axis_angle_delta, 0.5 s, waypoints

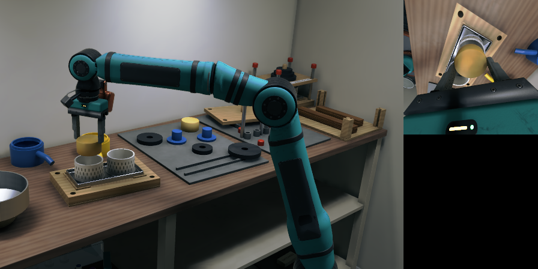R 458 624 171, 0 0 -100, 66 75 0, 71. Base. Camera -971 903 749, 85 -39 -36, -40 -92 6

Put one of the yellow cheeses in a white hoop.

position: -0.3 0.3 -0.6; rotation: 0.96 0.00 -0.30 0.3; gripper: 7.0
base: 0.0 0.0 0.0
